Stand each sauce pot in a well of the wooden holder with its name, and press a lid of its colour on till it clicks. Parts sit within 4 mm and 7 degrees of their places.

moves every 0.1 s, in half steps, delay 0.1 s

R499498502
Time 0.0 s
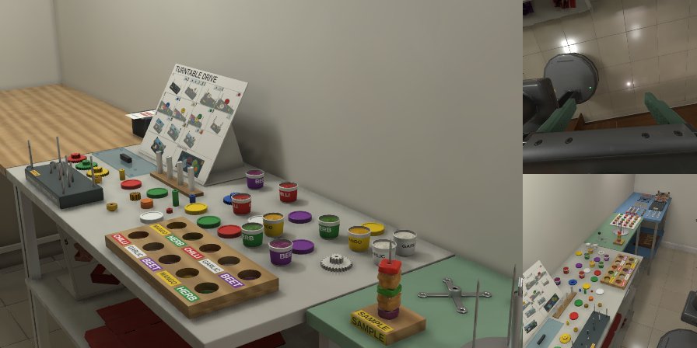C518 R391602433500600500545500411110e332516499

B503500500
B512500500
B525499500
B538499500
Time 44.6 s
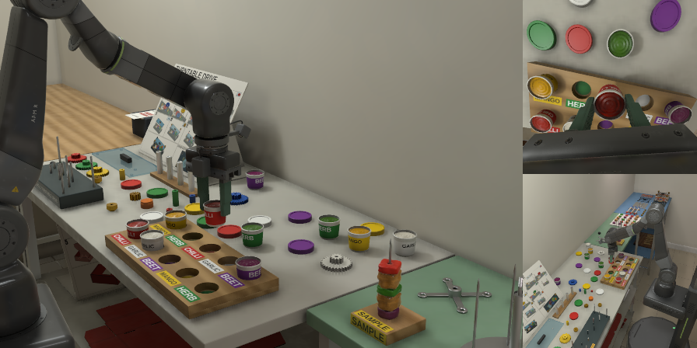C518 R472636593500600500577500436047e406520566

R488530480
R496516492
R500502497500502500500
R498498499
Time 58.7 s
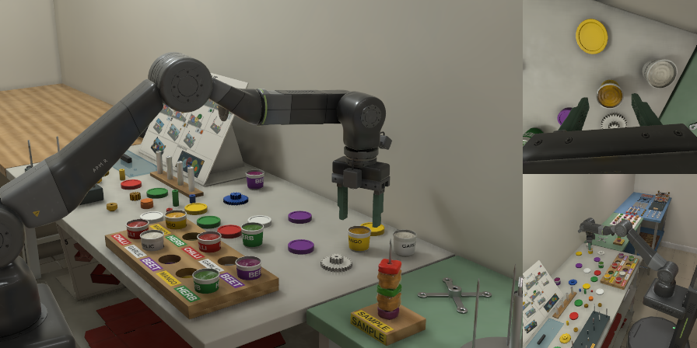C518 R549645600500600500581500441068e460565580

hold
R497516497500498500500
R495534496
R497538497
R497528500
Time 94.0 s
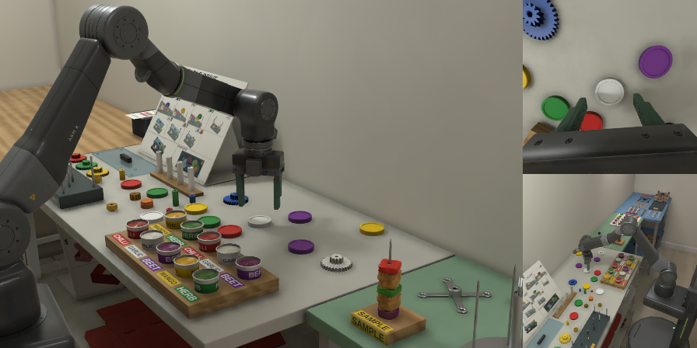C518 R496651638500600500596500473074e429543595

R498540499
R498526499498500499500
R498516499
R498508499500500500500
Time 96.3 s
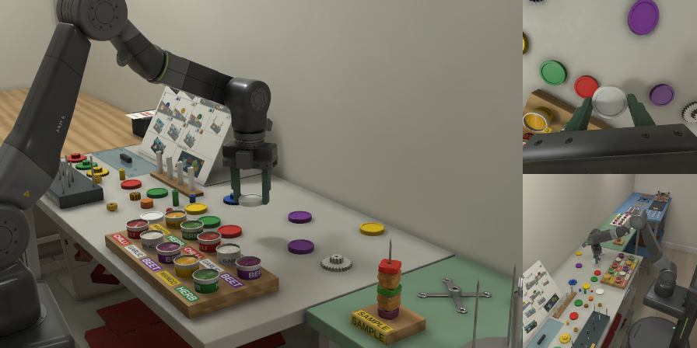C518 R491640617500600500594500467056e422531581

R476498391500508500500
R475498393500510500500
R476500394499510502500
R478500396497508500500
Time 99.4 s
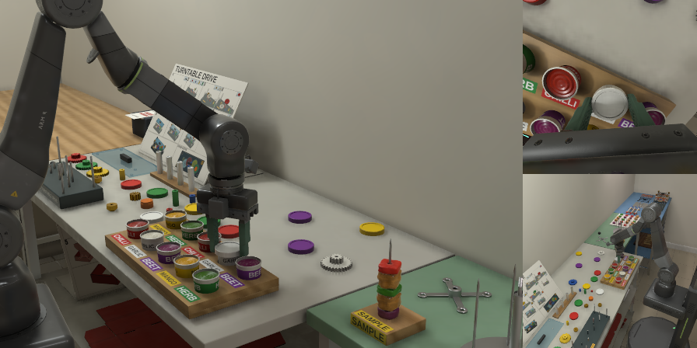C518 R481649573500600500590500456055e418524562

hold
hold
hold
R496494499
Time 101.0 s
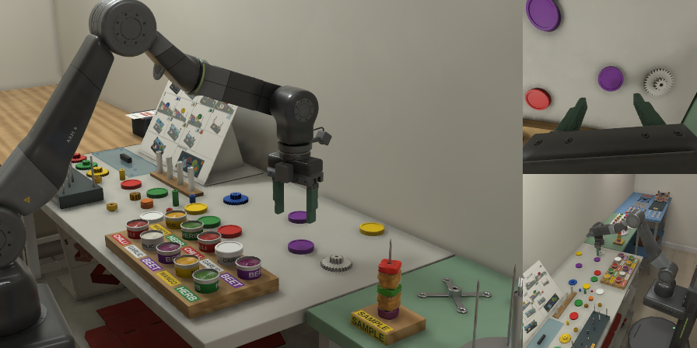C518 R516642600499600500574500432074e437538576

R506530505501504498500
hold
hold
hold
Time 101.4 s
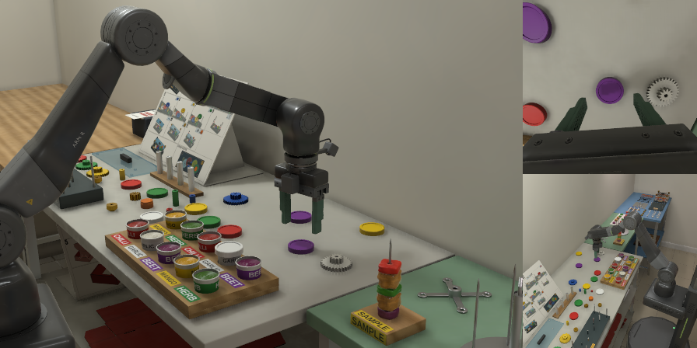C518 R518648601500600500572500430074e441543578

R498524499
R498546499
R498552499
R498540499
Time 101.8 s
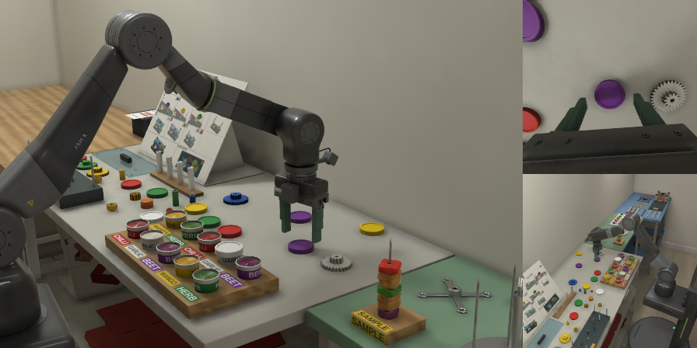C518 R518654601500600500572500430074e443545579

R496528499
R497516500
R498506499
hold
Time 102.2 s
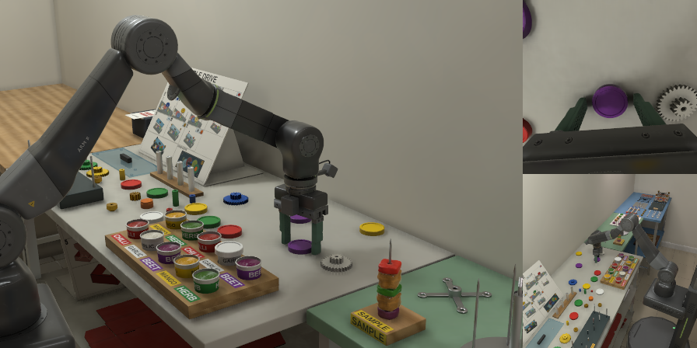C518 R518660601500600500572500430074e445547581

hold
hold
R497498500498500499471
hold
hold
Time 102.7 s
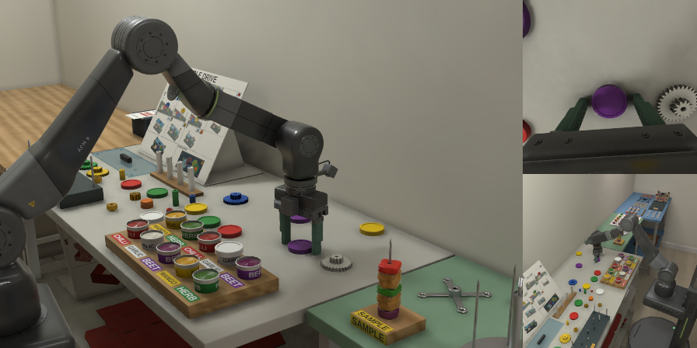C518 R518660601500600500572500430074e445547581

hold
hold
hold
R498486499
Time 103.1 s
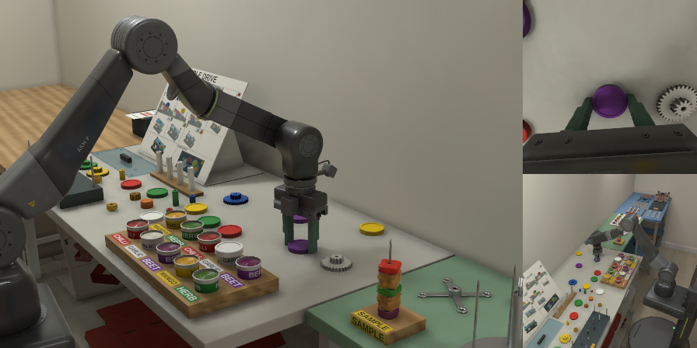C518 R518660601500600499572499430055e445547581

R498464499
R495442493500504500500
R488426483500514500500
R480428468500524500500
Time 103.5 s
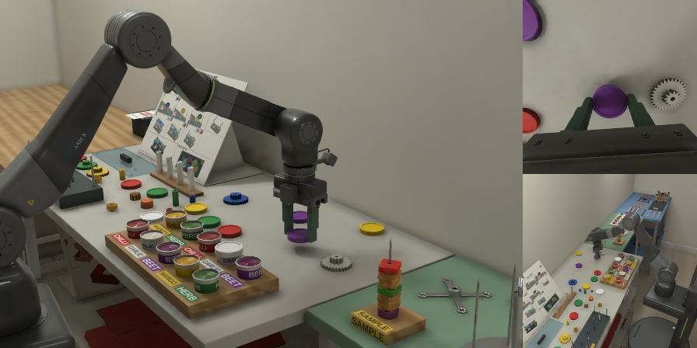C518 R517651600500600499570499429055e442544579

R470442452500532500500
R463462441500536500500
R460478436500538500500
R458490431500538500500
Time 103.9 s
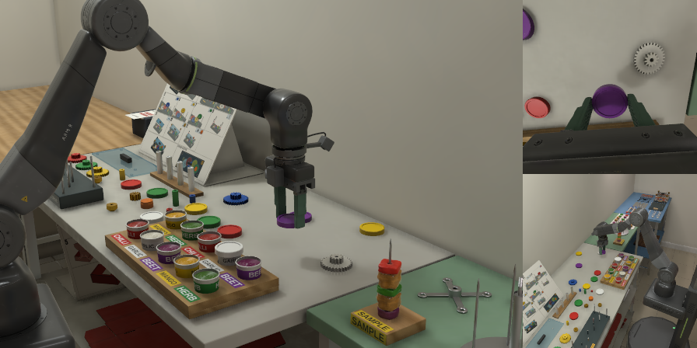C518 R511640590501600500551499414055e434535572

R458496429500538500500
R457498430500538500500
R458498431500538500500
R457498430499538502500
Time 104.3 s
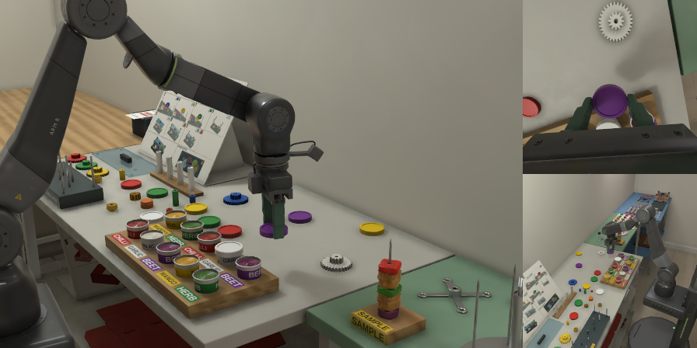C518 R502640575501600500525500403055e427529564

R457500430499538502500
R460502436500536500500
R465504445500530500500
R474504463500520500500
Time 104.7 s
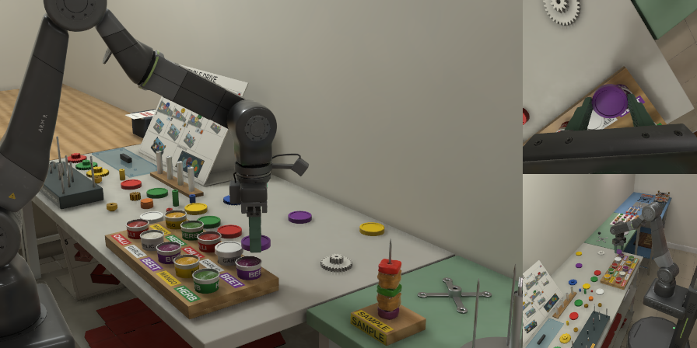C518 R494640561500600500497500400055e421525557

R487502484
R495500496
hold
hold
R497512500
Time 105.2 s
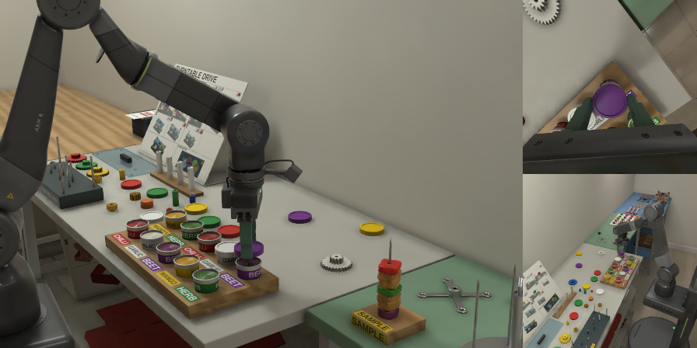C518 R491641557500600500491500400055e420523555

R497524500
R497528500
R498522499
R498514499
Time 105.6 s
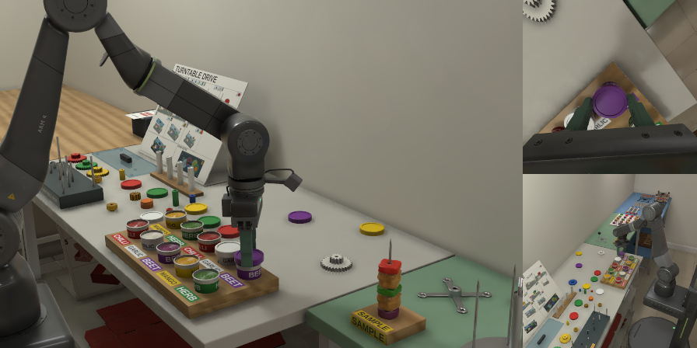C518 R491646557500600500492500400055e422525556

R498510499
R497514500
R497518500
R497524500
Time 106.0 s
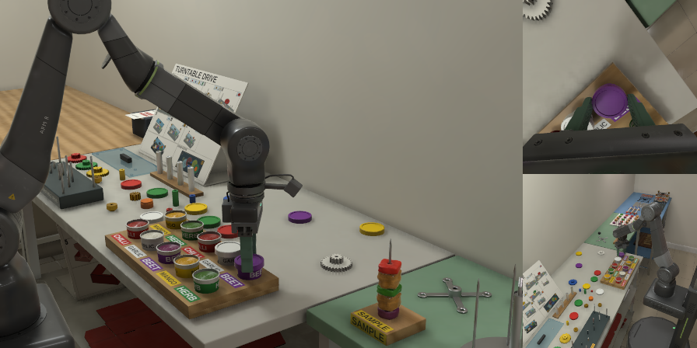C518 R491648557501600500492500400055e424525556

R497528500
hold
hold
R497520500
R497516500
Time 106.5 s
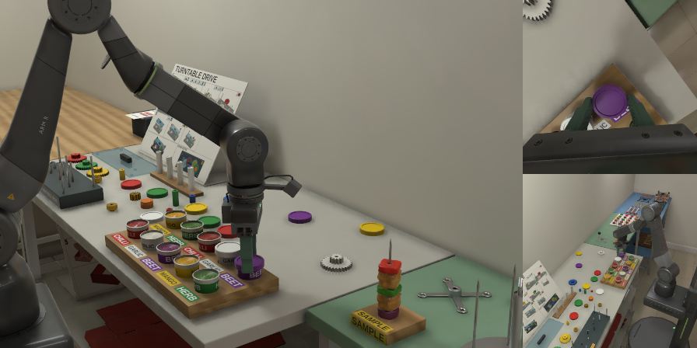C518 R492648557501600500492500400055e424526556

R497514500
hold
hold
R497514500499502502519
hold
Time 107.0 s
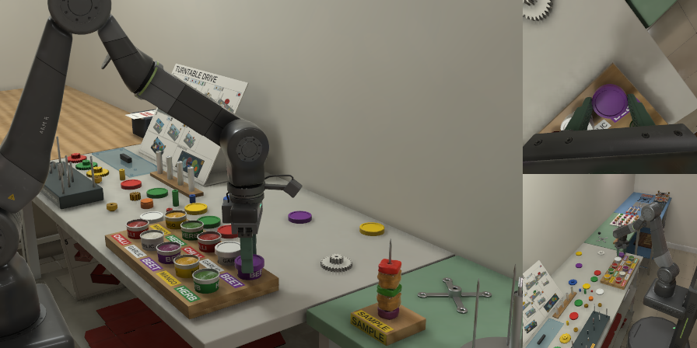C518 R492648557501600500491500400055e424526556

hold
hold
hold
hold
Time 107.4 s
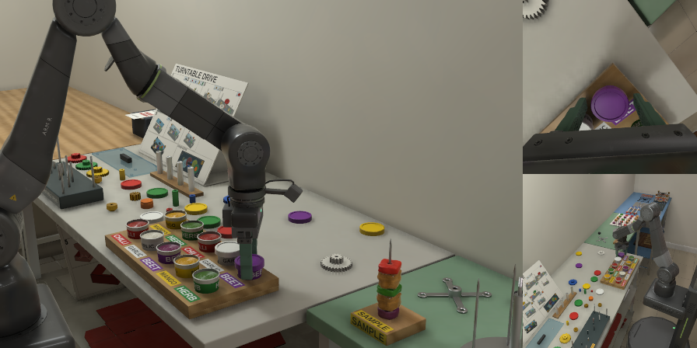C518 R491650557500600499491499400074e425526557

R497486500
R499464502
R505448519500498500500
R513442547500494500500
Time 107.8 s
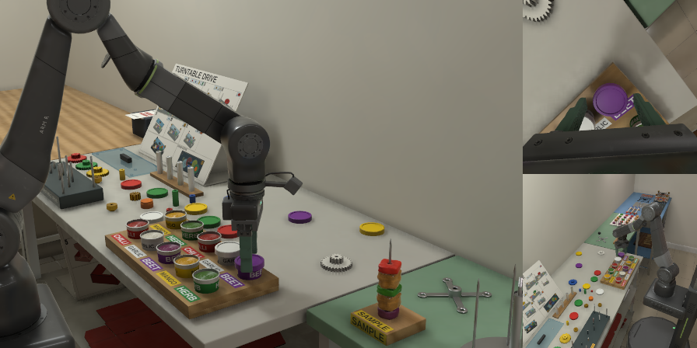C518 R492645558500600499491499400074e423525556

R523454576500492500500
R530476595500492500500
R534494603500492500500
R534500603500490500500
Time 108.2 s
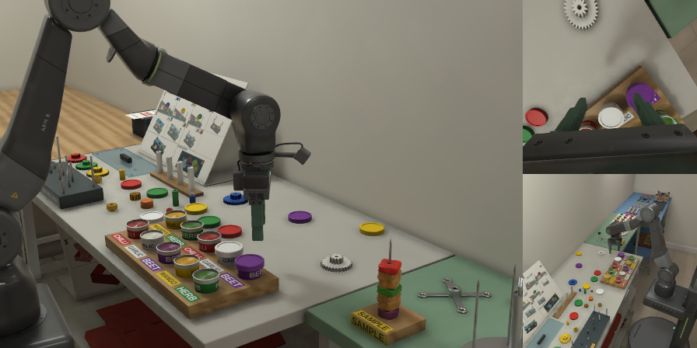C518 R497637575500600499496499400074e421525561

R534500603503490500500
R532500605503490500500
R531498604500492500500
R531498604500492500500
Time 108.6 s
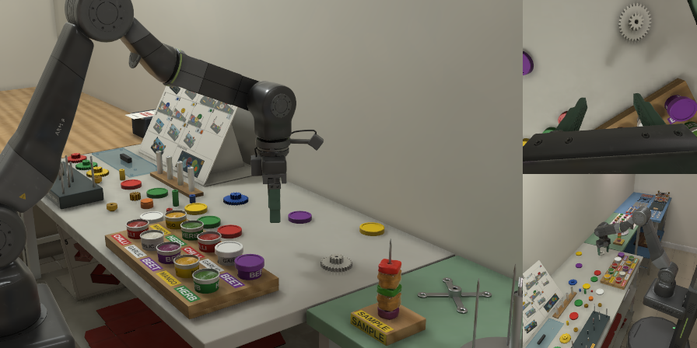C518 R505638597500600499504499400074e428531572

R534500603501490498500
R534500603501490498500
R534500603503492500500
R534500603503492500500
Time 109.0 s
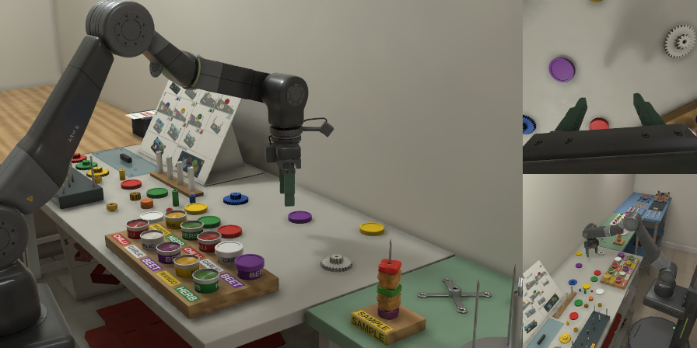C518 R512638620500600499510499401074e434540584

R532510599500490500500
R530526592500490500500
R522542570501492498500
R512548539
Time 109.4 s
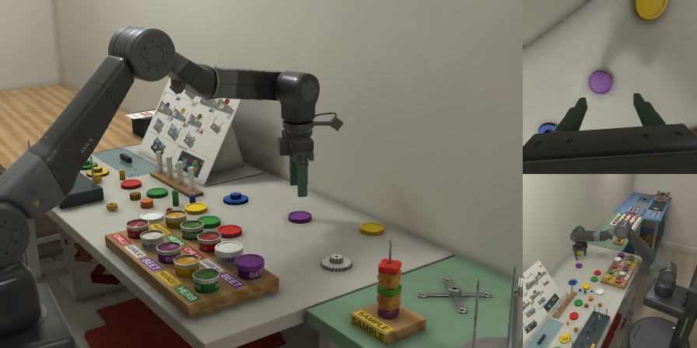C518 R519642641500600499517499401074e441553597

R504536514501498498500
R502516501
hold
hold
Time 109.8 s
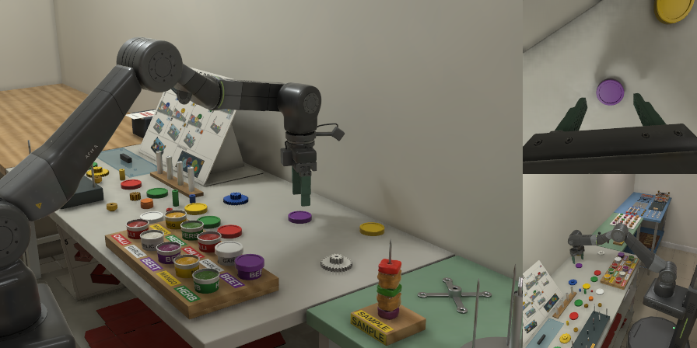C518 R520648644500600499519499402074e444560601

hold
R495524496502500501500
R493546496
R494550498
R496540499
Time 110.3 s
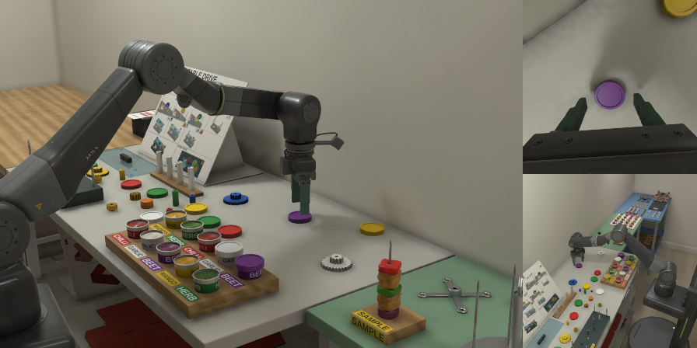C518 R520654644500600500519500402074e444561601

R497528497
R498516499
hold
hold
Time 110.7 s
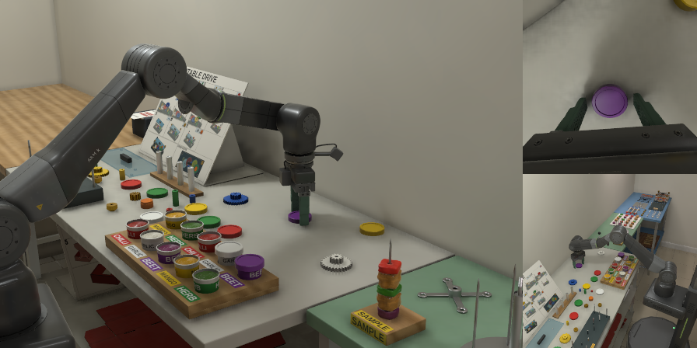C518 R519660644500600500519500402074e445563602

R500498497
hold
R498500499500498500471
hold
R498498499
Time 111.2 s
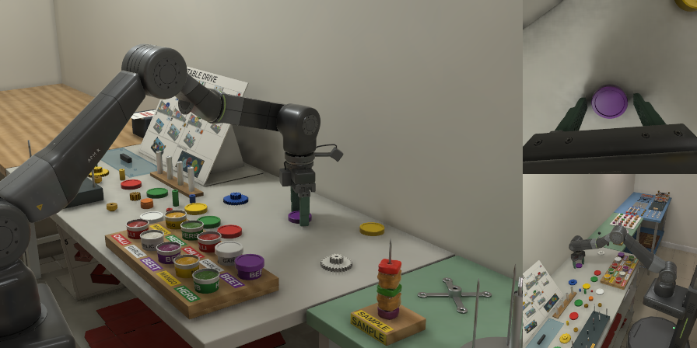C518 R519660644500600500519500402074e445563602

hold
hold
hold
R498494499
R498478499
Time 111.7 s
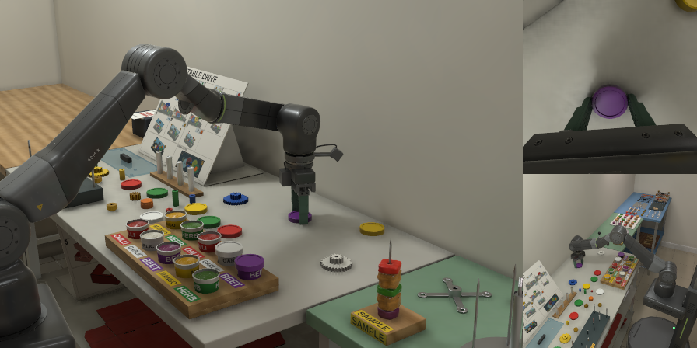C518 R519660644500600500519500402056e445563603

R498456496
R489432488500502500500
R478418476
R459428458500502500500
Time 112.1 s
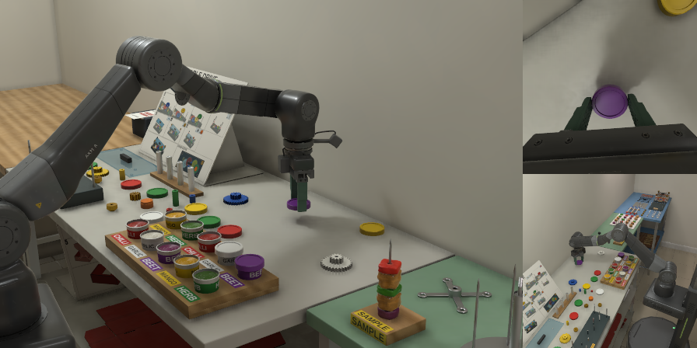C518 R518649643500600500519500402056e443559601

R441448440500502500500
R431470430500502500500
R426486426500504500500
R426496426
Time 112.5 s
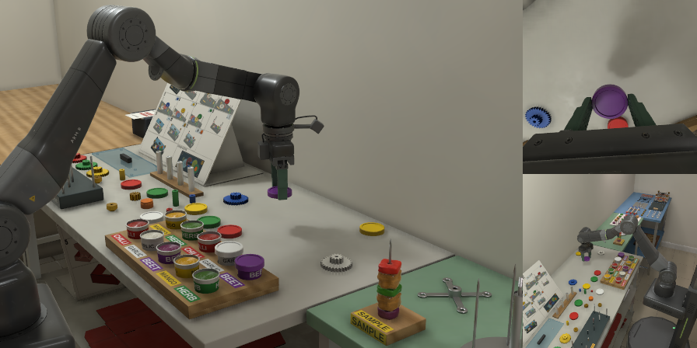C518 R506640630500600500517500402056e433543591

R426498426499502502500
R425498425499502502500
R425500425500504500500
R425498425
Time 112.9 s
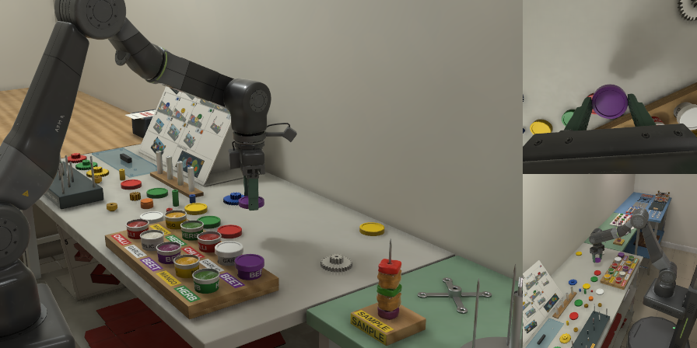C518 R490640614500600500515500401056e422531581

R426498426499502502500
R426498426499502502500
R426500426499504502500
R425498425
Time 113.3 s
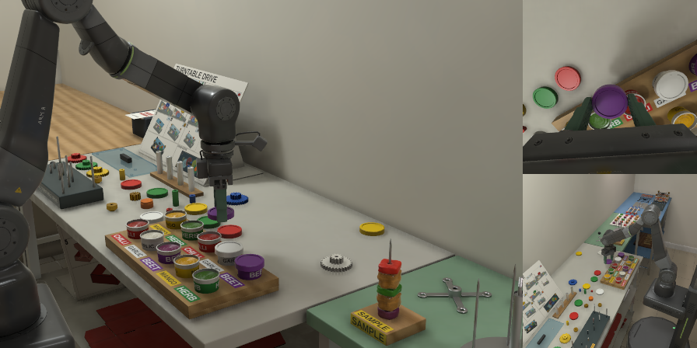C518 R474640598500600500513500401056e411523570

R425498425500502500500
R427500429500504500500
R431502432
R445504444
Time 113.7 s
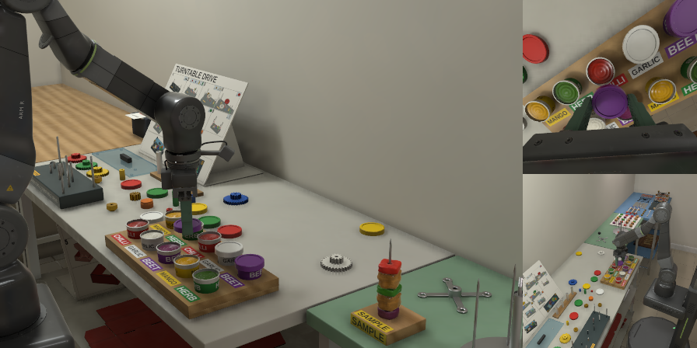C518 R458640583500600500510500401056e398517560

R461504460
R480504481
hold
hold
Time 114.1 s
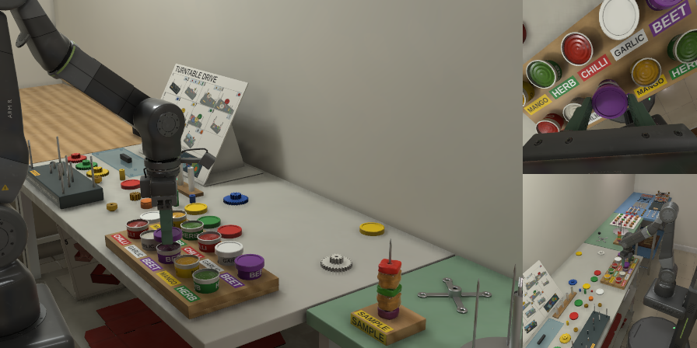C518 R451641576500600500510500401056e391515554

R500498500500502500500
hold
hold
R500500500
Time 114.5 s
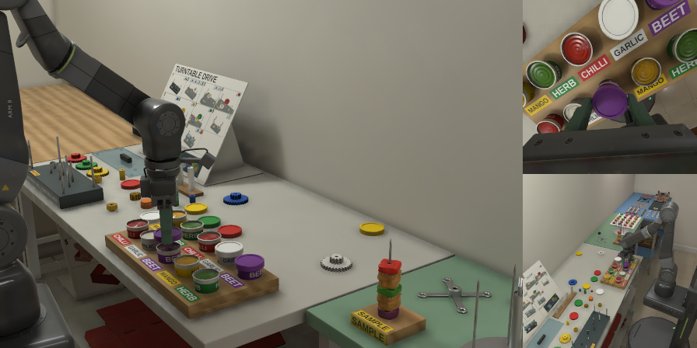C518 R451641576500600500510500400056e391515554

hold
hold
R502500501
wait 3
R494514501
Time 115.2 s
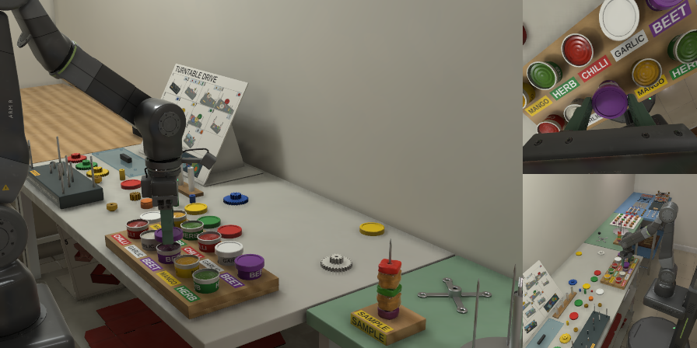C518 R452641576500600500510500400056e392515554

R493526502
R494528501
R498524499
R500516500
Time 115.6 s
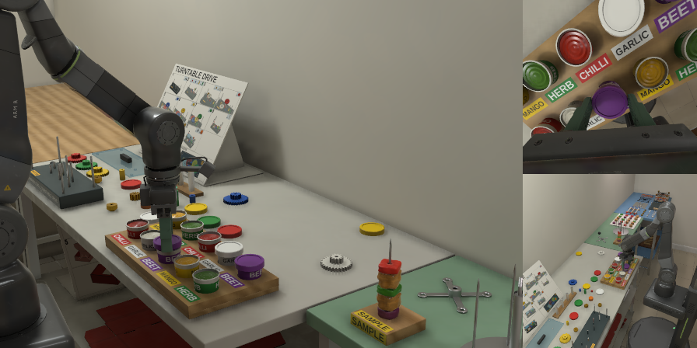C518 R451646576500600500510500400056e394516556

R500512500
R498514499
R498518499
R498524499
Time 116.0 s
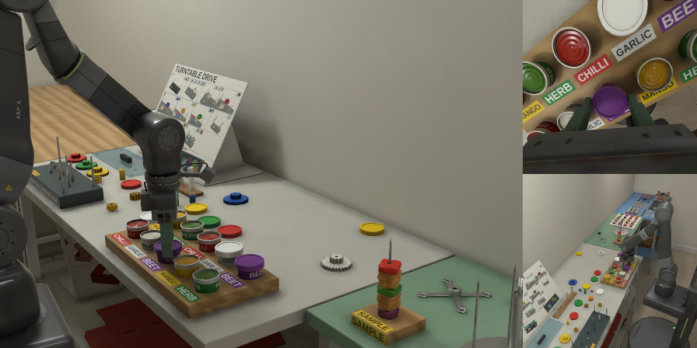C518 R451648576500600500510500400056e397517558

R498528499
hold
hold
R497506497
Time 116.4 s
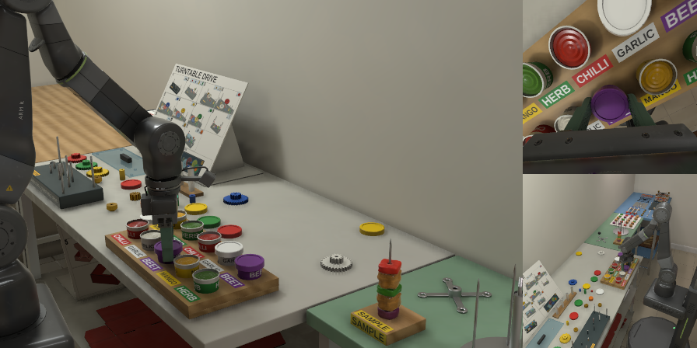C518 R451650576500600500510500401056e399517559

R497500497
R497500497499500502500
hold
hold
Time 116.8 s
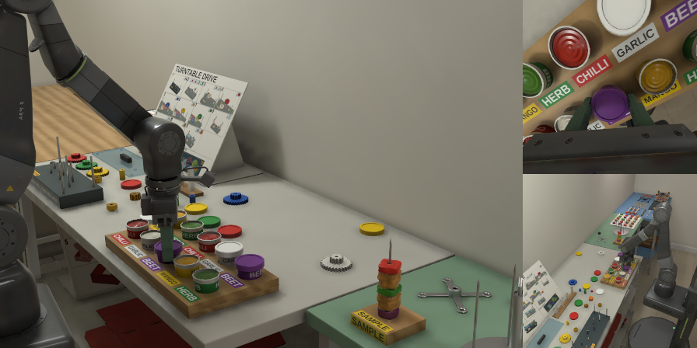C518 R451650576500600500510500400055e398517559

R497500497500500500519
hold
R498500499499500502500
hold
R498498499
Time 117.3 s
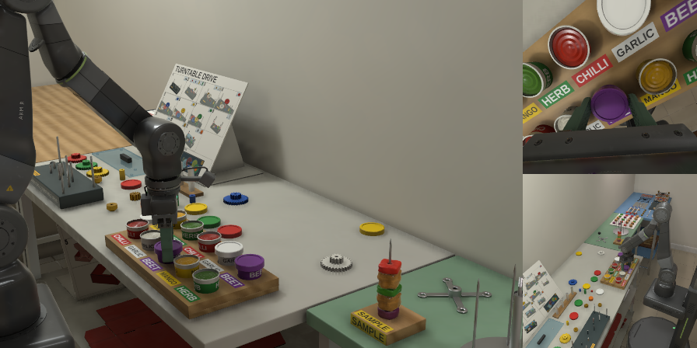C518 R451650576500600500510500400070e399517559

hold
R500486500
R500466500
R507450516
